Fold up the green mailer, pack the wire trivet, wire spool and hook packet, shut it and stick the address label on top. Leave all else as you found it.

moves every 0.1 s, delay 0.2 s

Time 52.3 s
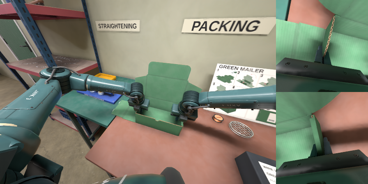C535 R559610337512594531594500465013e602523278 L506611354513594530594498466002e427541328

L497505499500500501540
L497497501500500501536
L499479500
L501459500
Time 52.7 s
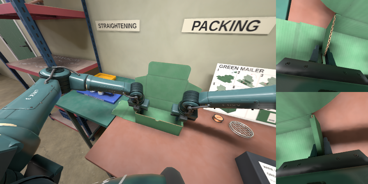C536 R559610337512595531594500465013e603523278 L505611354512595530594499466025e427541328

L500452500e495472496
L497455501e494475495
L480470507496499503500
L462488513493499505500
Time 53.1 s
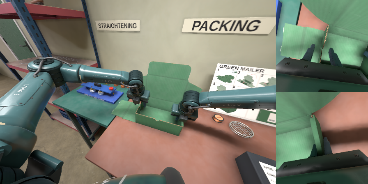C536 R559610337511594531594500465013e603523278 L504593353513594531594499466047e425533326

L451500517491499506500
L447506518490500506500
L445508519490500506500
L445509519491500507500
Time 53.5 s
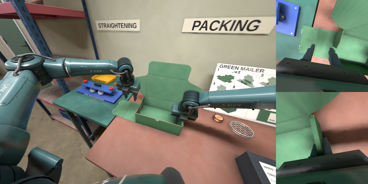C536 R559610337512594531594500465013e603523278 L491587357507597523594501467047e416530322

L446509519491499507500
L449511519491499506500e487502492
L461524515493500505500
L475536510495500504500
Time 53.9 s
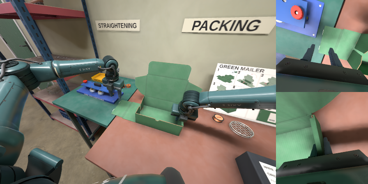C536 R559610337511594531594500465013e603523278 L464590365497600508594505466047e406533318

L488538505
L497530503
L501518502
hold
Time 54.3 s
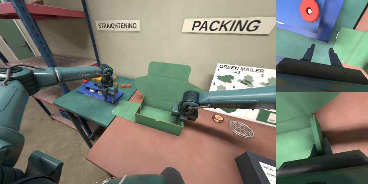C536 R559610337512594531594500465013e603523278 L454602368493600502594507466047e404537317

hold
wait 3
L502502502
hold
L502502503
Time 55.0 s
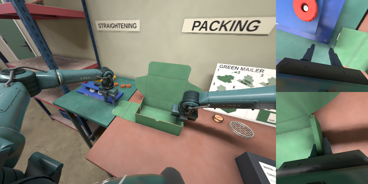C536 R559610337511594531594500465013e603523278 L454606368493600502594507466047e404538317

hold
L501502502
L501503501
L501507501
L502511501
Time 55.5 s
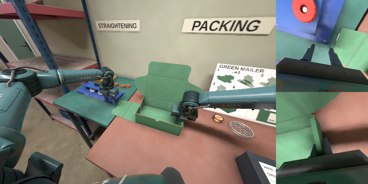C536 R559610337511594531594500465013e603523278 L454606369493600502594507466047e405538318

L504514501
L506513501
L507509500
L507503499
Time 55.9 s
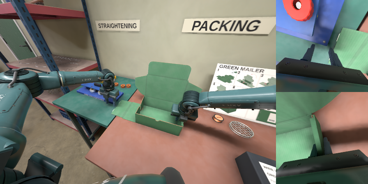C536 R559610337511594531594500465013e603523278 L455610368493600502594507466047e405540318

L506496500499500499500
L505490500499500498500
L507486500498500495500
L509485499497501493500
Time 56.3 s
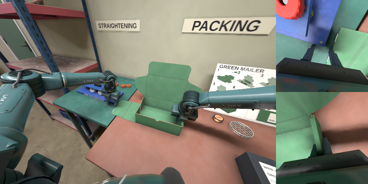C536 R559610337512594531594500465013e603523278 L457611368493600502594507467047e407540319

L513484498495501488500
L517483496494500484500
L521485495493500482500
L525489494493500482500
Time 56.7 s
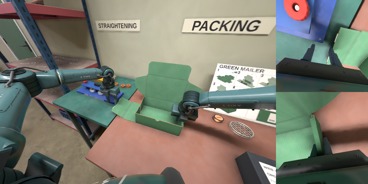C536 R559610337511594531594500465013e603523278 L459604367503600499594497466047e404539317

L528497492494500485500e499502499
L529507492496500489500
L525516494499500497500
L519518495501500503500
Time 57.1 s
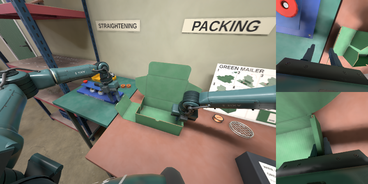C536 R559610337511594531594500465013e603523278 L467597364527596490590471468047e402539316

L517509496502500504500
L516501497503500502500
L517491498502500496500
L519483497501500491500
